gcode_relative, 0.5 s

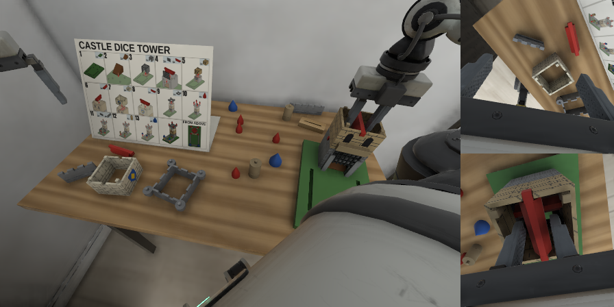R 202 -485 158, 0 0 -100, -81 -59 0, 33. L 599 131 220, 0 0 -100, 0 -100 0, 110. Base. Head -34 49. Camera 105 -44 424, 55 -37 -75, -56 -83 0

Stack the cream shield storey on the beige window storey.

T1 G91 G1 X18.0 Y28.5 Z47.7
